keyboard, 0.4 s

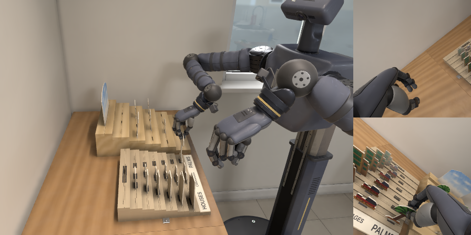R 55 578 989, -6 100 0, -99 -6 -15, 0, tips 15 39 124, 23 52 125, 6 52 125, -10 43 56, -22 41 51. L 132 347 495, 0 100 0, 99 0 15, 19, tips 15 -30 124, 24 -64 125, 7 -64 125, -10 -40 66, -21 -39 60. Base. Camera 1549, 2 45 89, 100 -6 0

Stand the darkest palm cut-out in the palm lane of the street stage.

R> d1 f3 e1 j1
